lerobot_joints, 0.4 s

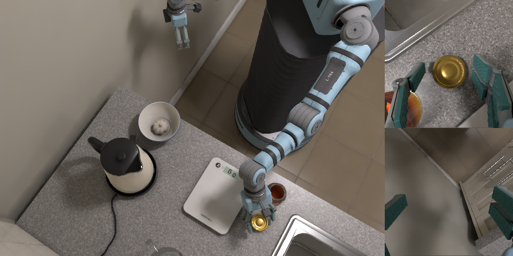R joints 69 -15 46 -6 -115 12, 536 -85 96, 0 0 -100, 0 100 0, 120. L joints 54 38 40 -9 -87 -113, 431 641 35, -8 54 -84, 99 13 -1, 74. Torso joints 370. Camera 650 716 1280, -6 -33 -94, -97 23 -2
{"right_j1.pos": 68.6, "right_j2.pos": -15.3, "right_j3.pos": 46.0, "right_j4.pos": -6.1, "right_j5.pos": -115.1, "right_j6.pos": 11.7, "right_grip.pos": 100, "left_j1.pos": 53.7, "left_j2.pos": 38.1, "left_j3.pos": 40.4, "left_j4.pos": -9.0, "left_j5.pos": -87.3, "left_j6.pos": -113.0, "left_grip.pos": 62, "t1.pos": 369.9}

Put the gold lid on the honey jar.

{"right_j1.pos": 68.6, "right_j2.pos": -15.3, "right_j3.pos": 45.9, "right_j4.pos": -6.1, "right_j5.pos": -115.1, "right_j6.pos": 11.7, "right_grip.pos": 100, "left_j1.pos": 53.2, "left_j2.pos": 37.9, "left_j3.pos": 39.2, "left_j4.pos": -8.7, "left_j5.pos": -85.5, "left_j6.pos": -112.4, "left_grip.pos": 62, "t1.pos": 369.9}
